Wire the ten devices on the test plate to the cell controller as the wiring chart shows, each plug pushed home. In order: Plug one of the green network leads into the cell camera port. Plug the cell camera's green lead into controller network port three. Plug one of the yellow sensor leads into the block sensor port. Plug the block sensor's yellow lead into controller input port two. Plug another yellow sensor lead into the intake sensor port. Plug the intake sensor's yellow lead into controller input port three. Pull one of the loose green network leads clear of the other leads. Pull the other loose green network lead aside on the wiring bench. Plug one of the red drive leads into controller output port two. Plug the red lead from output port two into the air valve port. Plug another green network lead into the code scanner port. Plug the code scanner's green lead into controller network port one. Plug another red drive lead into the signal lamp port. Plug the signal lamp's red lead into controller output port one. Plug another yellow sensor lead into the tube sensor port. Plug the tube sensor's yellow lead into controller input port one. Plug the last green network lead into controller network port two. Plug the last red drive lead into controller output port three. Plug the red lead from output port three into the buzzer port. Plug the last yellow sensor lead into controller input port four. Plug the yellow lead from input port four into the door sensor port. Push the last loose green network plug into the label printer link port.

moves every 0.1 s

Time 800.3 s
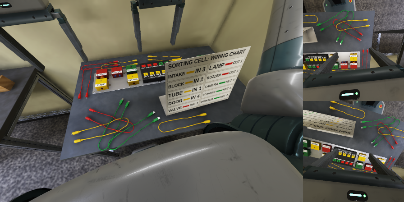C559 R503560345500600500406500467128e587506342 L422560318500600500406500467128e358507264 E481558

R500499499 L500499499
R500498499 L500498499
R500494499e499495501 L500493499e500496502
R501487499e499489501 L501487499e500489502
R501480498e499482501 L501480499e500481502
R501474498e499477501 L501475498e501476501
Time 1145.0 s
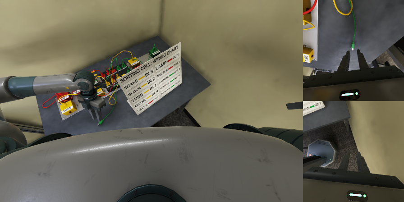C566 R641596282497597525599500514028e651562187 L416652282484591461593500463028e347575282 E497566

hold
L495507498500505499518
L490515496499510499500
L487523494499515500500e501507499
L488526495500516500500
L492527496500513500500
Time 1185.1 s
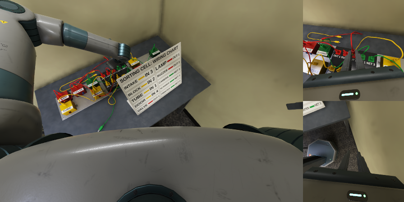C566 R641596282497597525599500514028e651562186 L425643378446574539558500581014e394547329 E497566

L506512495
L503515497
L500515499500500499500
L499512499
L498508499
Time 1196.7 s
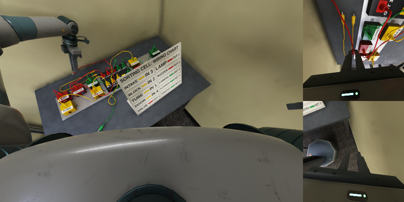C566 R641596282497597525599500514028e651562187 L367637363467588466573501432013e366545311 E497566

L554466511517499483500
L559475512517499483500
L563484512517499483500e488492487
L564491512517499483500e491495490
L565495513517499483500
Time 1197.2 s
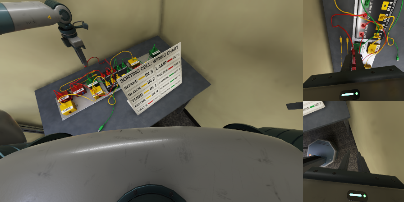C566 R641596282497597525599500514028e651562187 L391627368489599490574501433013e359539303 E497566

L566497514517499483500
L566499513517499483500
L566499513518499483500
L566500513518499483500
L565500513518499483500e499512500
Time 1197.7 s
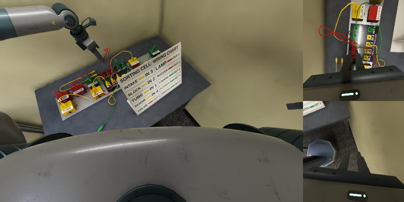C566 R641596282497597525599500514028e651562187 L419627374512598515575501434013e357542301 E497566

L566499513518500483500
L566500513518500483500
L566501513518500483500
L565503513518499483500
L565506513518500483500
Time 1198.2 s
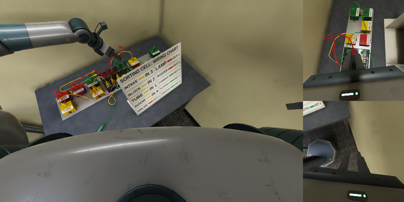C566 R641597282497597525599500514028e651562187 L446627380533586539576500435013e359550303 E497566

L565511512518500484500e515544511
L561521511516500486500e519553511
L554530510513500488500e523558510
L538535507509499492500e520551506
L522534504
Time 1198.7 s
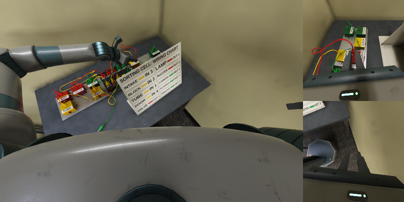C566 R641596282497597525599500514028e651562187 L470636385547569555576500435013e366569308 E497566

L509523501
L502512500501500499500
hold
L500500499
hold
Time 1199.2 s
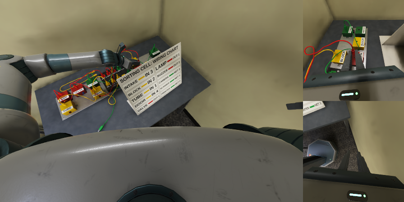C566 R641596282497597525599500514028e651562187 L473642386548567557576500435013e369575308 E497566

hold
hold
hold
hold
hold
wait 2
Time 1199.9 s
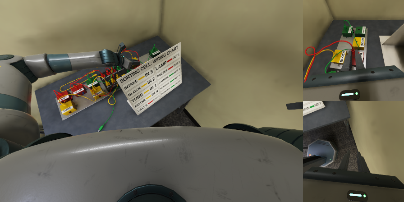C566 R641596282497597525599500514028e651562187 L473643386548567556576500435013e369575308 E497566

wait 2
L498503499
L495511499
L494516498501500500500
L495518498
L497516498
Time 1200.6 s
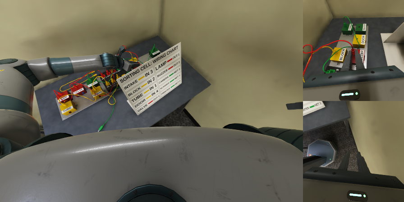C566 R641596282497597525599500514028e651562187 L472648386548567557576500435013e368579306 E497566

L499514499
L499512499
L499511499
L498511499
L498511499
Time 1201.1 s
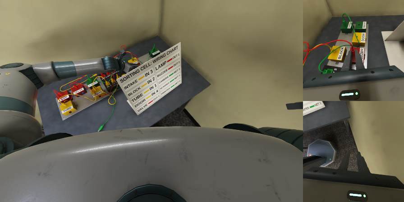C566 R641597282497597525599500514028e651563187 L472652386549566557576500435013e369583306 E497566

L498510499
L498511500
L498511500
L498511499
hold
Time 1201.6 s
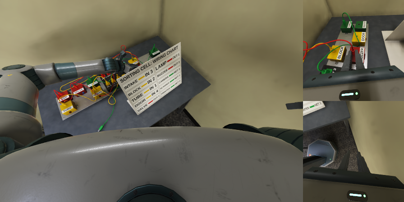C566 R641597282497597525599500514028e651562187 L472653386549565558576500435013e369584305 E497566

hold
L498503499
L498499499498500501515
L498498499
hold
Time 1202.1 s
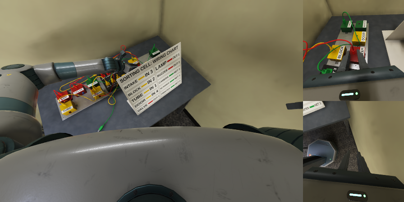C566 R641596282497597525599500514028e651562187 L472653386549566557576500435028e369584305 E497566

hold
L499495497
L495485494
L489472489500499500500
L482460485499496501500e480475492
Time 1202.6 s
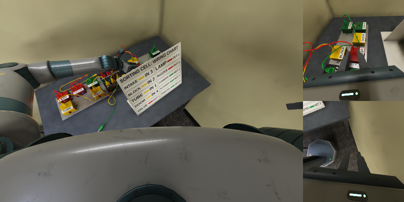C566 R641596282497597525599500514028e651562186 L470647384548566557576500435028e367581304 E497566

L476456482497492502500e480471492
L475461484495486504500
L476470488493482505500
L477479492492480505500
L477483495491479504500
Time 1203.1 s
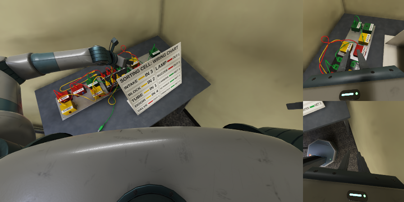C566 R641596282497597525599500514028e651562187 L460633379531573560589500454028e362572303 E497566

L476487496491479504500
L476488496491478503500
L476489497491478503500e510488513
L475491497491478503500
L475492498490479502500
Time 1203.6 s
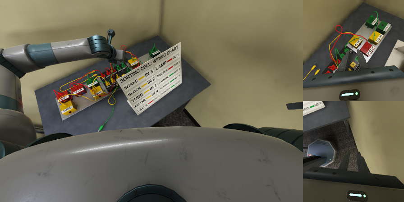C566 R641596282497597525599500514028e651562187 L450629377509582556599500484028e365568307 E497566

L474493499490479501500
L474494499490479501500
L474495499491479500500
L473496500491479500500
L473497500491479499500
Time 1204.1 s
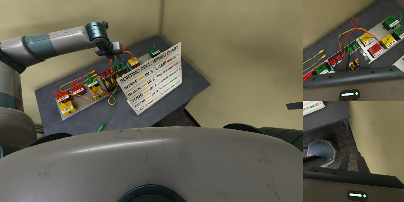C566 R641596282497597525599500514028e651562187 L439627378494590544599499515028e367565309 E497566

L473498500491479499500e504493505
L473498501491479498500
L473498501491479497500
L473498502491479496500
L473499501491479496500
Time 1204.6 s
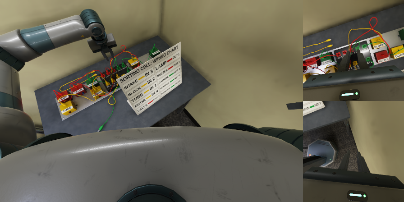C566 R641596282497597525599500514028e651562187 L428626378486595528589500545028e367562310 E497566

L473499502492478496500
L473499501492478495500
L473500501493479495500
L473500501493479494500
L473499502494479494500
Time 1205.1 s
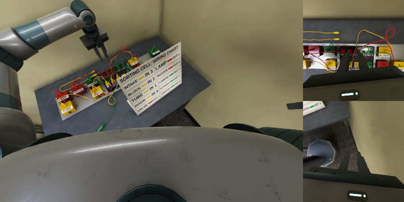C566 R641596282497597525599500514028e651562187 L417626379487598512570500571028e367562310 E497566

L473499502494479493500
L474499501495479493500
L474500501495479492500
L474500501495479492500
L473501501496479492500
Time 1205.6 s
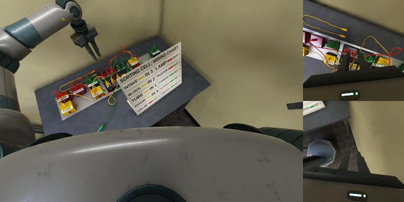C566 R641596282497597525599500514028e651562187 L406626380497600501545500589028e364563307 E497566

L473501501496479492500
L473502502497479491500
L474502502498479491500
L474503502499479491500
L474504501499479491500
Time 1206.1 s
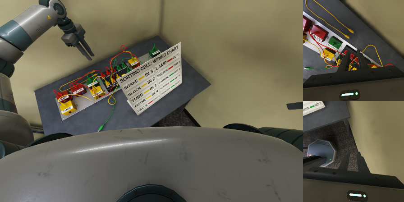C566 R641596282497597525599500514028e651562187 L395628381510599498515500599028e360564303 E497566

L474506501499479491500
L474507501500479491500
L476509501501479491500
L477511501501479491500
L478512501502479491500
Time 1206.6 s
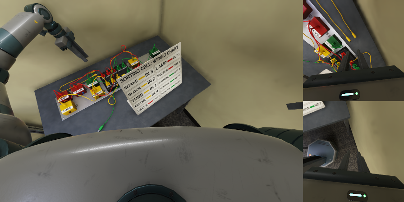C566 R641596282497597525599500514028e651562187 L384632382523597503484500599028e356567297 E497566

L479515501502479491500
L481517501503479491500
L484520501503479491500e488508478
L486524500504479491500e488511477
L488529500505479492500
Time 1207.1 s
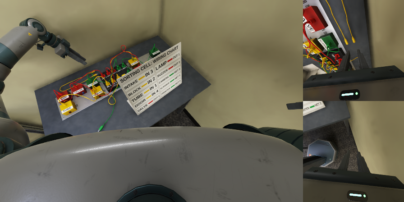C566 R641596282497597525599500514028e651562187 L377641383533593516454501589028e351571288 E497566

L491534499504484494500
L494535499503489496500
L497525500
L499513500
hold
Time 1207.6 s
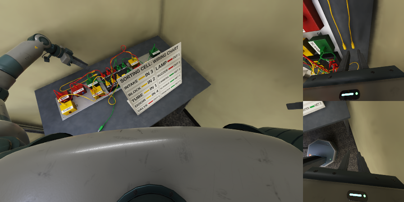C566 R641596282497597525599500514028e651562187 L375652383535591524443500582028e349577283 E497566

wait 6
L501499499
hold
hold
hold
L501503500502500496500
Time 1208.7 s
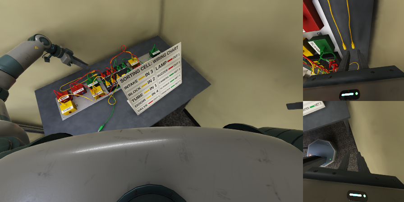C566 R641596282497597525599500514028e651562187 L375652383535591524443500582028e349577283 E497566

L503507501505500493500
L504512501508499489500
L504514501510499486500
L504515501511499484500
L503516501511499484500
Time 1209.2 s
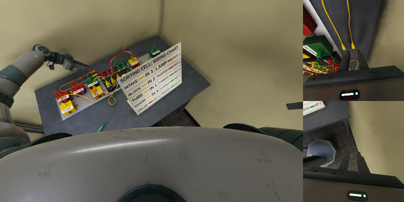C566 R641596282497597525599500514028e651562187 L377657384550579534443501582028e349584279 E497566

L502516501511499485500
L501516500510499487500
L501516500507499491500
L501516500504499495500
L500511500
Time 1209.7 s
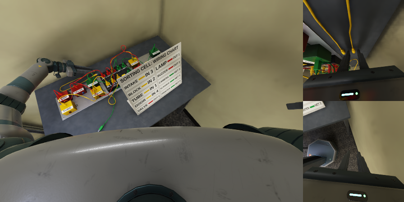C566 R641596282497597525599500514028e651562187 L378665385561567543442500581028e352593276 E497566

hold
hold
hold
L500499498500500500472
hold
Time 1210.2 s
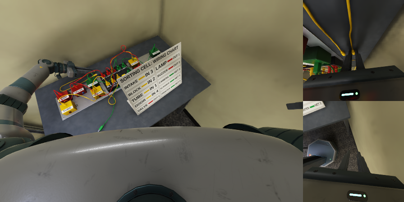C566 R641596282497597525599500514028e651562187 L378666385561567543442500581013e353594276 E497566

hold
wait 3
L502483499
L503466499
L506447498
L511438496
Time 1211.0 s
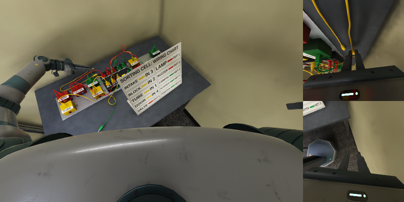C566 R641596282497597525599500514028e651562187 L379657384560567543441500581013e349589274 E497566

L520435493
L528438491500501500500
L535448489499504501500
L537460489498509503500
L531474491497515505500
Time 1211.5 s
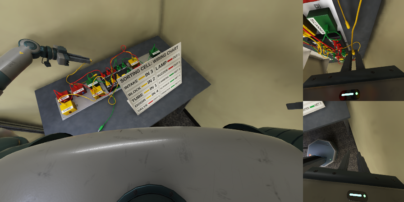C566 R641596282497597525599500514028e651562187 L390633381560569541444500583013e343578270 E497566

L523484493496519507500
L516491495495521509500
L513494495495521510500
L513495496496521510500
L513495495497521510500
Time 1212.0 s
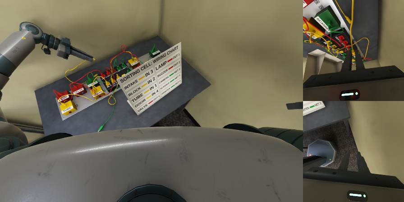C566 R641596282497597525599500514028e651562187 L398629379560578518471500596013e348575282 E497566

L513495496498521511500
L512496495499522511500
L512496496499522511500
L512497496500522511500
L513497496500521511500
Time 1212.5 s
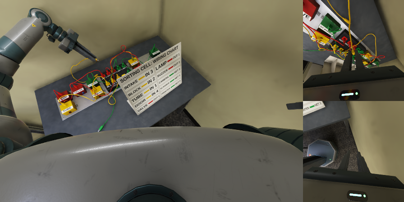C566 R641596282497597525599500514028e651562187 L403627378550587499503500600013e355572295 E497566

L512498495501521511500
L513497495502521511500
L512498495503521510500
L513498495503521510500
L513499495504521510500
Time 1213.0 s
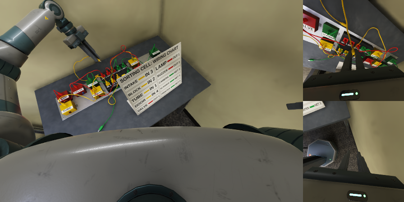C566 R641596282497597525599500514028e651562187 L409627376533594488533500594013e361569303 E497566

L513498496504521510500
L512499496505521509500
L512499495505522509500
L512499495506522508500
L512499495507521508500
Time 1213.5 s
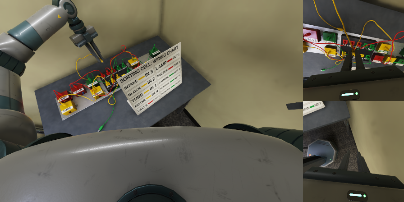C566 R641596282497597525599500514028e651562186 L414627374516598487562500579013e365567307 E497566

L512499496507521507500
L513499496508521507500
L513500495508521507500
L512500495509521506500
L512500495509521505500
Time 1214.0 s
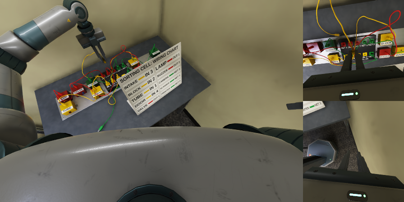C566 R641596282497597525599500514028e651562186 L420627373502600496583500556013e366566308 E497566

L512500496509522504500
L512500496509522504500
L512501495510521504500
L512501495510521503500
L512501495511521502500
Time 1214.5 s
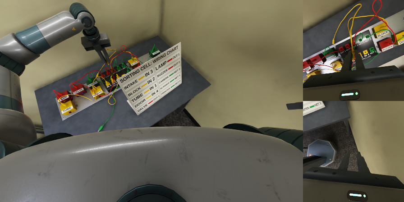C566 R641596282497597525599500514028e651562187 L425627372497599511596500527013e365566307 E497566

L512501495510521501500
L512501496511521501500
L512502496511521500500
L512502496511522499500
L511503495510522499500
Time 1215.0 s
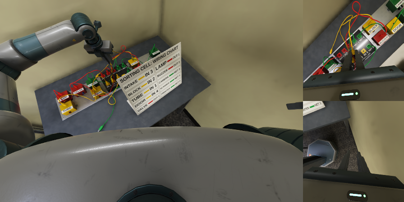C566 R641596282497597525599500514028e651562187 L431628370501596527600500496013e361568303 E497566

L511503495510522498500e487502485
L511503495510521498500
L512503496511521497500
L512504495510521496500
L511505496510521495500
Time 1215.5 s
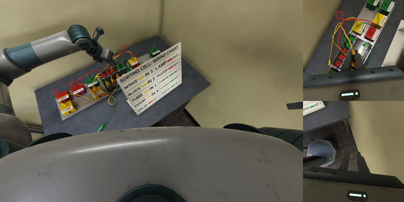C566 R641596282497597525599500514028e651562187 L436630369514591539593500464013e355570296 E497566

L511505496510521494500
L510506496510521494500
L510506496509522494500
L509507496509522493500
L508508497508521492500
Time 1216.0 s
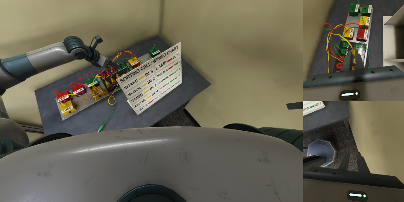C566 R641596282497597525599500514028e651562187 L441633368535583543577500437013e350572287 E497566

L508511497508521492500e492503485
L508514497507520492500e495502490
L507521497506516494500
L506526497504510495500
L503521497
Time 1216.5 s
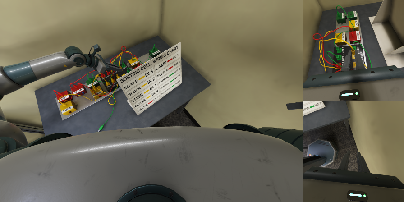C566 R641596282497597525599500514028e651562187 L444641367554575538558500419013e348575283 E497566

L502511498501502499500
L500502499
L500500499
hold
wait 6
L499503500
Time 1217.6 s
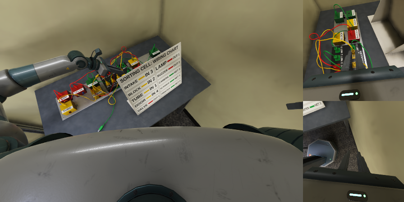C566 R641596282497597525599500514028e651562187 L445644366555574538557500418013e348577282 E497566

L498509501501500499500
L498514502
L498516501
L499514500
L499513499
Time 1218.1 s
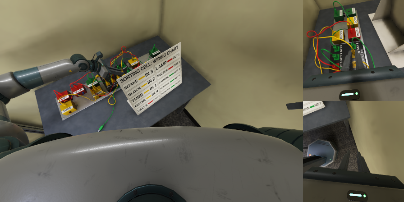C566 R641596282497597525599500514028e651562187 L444649367556574538557500418013e349579282 E497566

L499512499
L499511499
L499510499
L499510499
L499510499
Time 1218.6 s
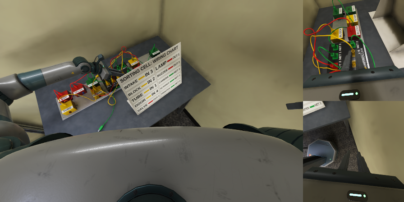C566 R641596282497597525599500514028e651562187 L444652368556573539557501418013e349581283 E497566

L499511499
hold
L499510499
hold
hold
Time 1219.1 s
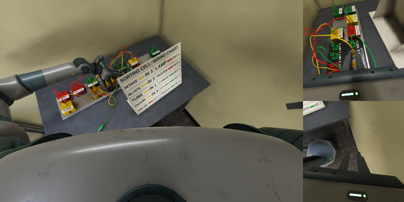C566 R641596283497597525599500514028e651562188 L444653368556573540557501418013e349582282 E497566

L499510500
L499509500
L499509499
L499510499
L499511499
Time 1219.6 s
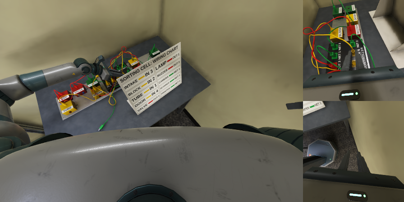C566 R641596283497597525599500514028e651562188 L444654368556573539557501418013e350582283 E497566

hold
L499512500
hold
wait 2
L499505499
L499500499499500501515
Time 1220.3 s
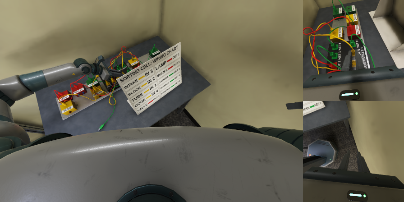C566 R641596283497597525599500514028e651562188 L444654368556573539557501418013e350582283 E497566

L499498499
hold
hold
L498496498
L494484495
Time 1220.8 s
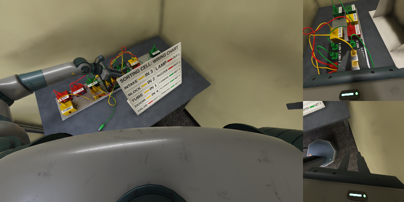C566 R641596282497597525599500514028e651562187 L444653367556574539557500418028e350582282 E497566

L488469492499500501500
L480455490497499504500
L473450489494498508500
L468454491491497512500
L463462496488496516500
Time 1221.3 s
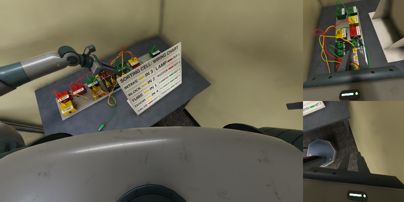C566 R641596282497597525599500514028e651562187 L435637364549580536559500419028e345571279 E497566

L459473502486495518500e503470518
L455482507485495518500
L452492510485495518500
L452499512485495518500
L452506514485494519500
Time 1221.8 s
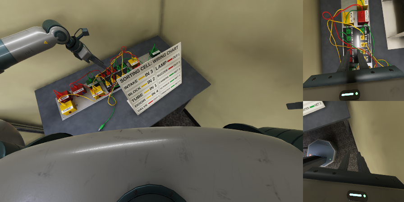C566 R641596282497597525599500514028e651562187 L417630366525595520564499423028e347561286 E497566

L453511515484494519500
L455518515484494518500
L458524514484495518500
L463531512484495518500
L468536511484495517500
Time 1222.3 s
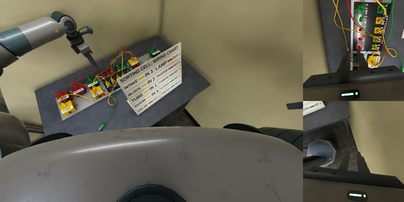C566 R641596282497597525599500514028e651562187 L398638373499600498571499429028e357561300 E497566

L475541508487496514500
L482540506491497510500
L489529503
L494515500
hold
